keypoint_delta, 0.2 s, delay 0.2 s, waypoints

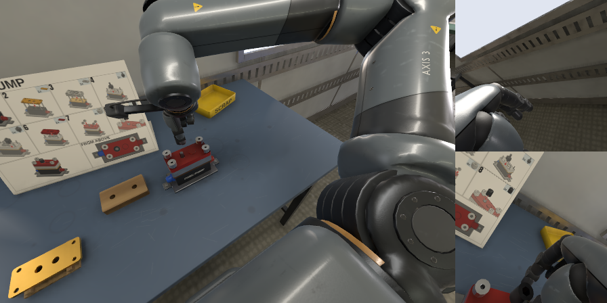R -119 297 324, 0 100 0, -26 0 97, 6, tips 16 31 123, 25 62 125, 6 44 65, -13 41 58. L -620 274 -150, -1 100 0, 97 1 -23, 96, tips 17 13 122, 29 -106 123, 6 -107 125, -18 -107 121. Base. Camera 1285, 0 74 67, 100 0 0

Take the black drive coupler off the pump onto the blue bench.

R531515565486500505514500492t502511497i499489496m500501498r500500499 L500500500499500500499501500 B500500501
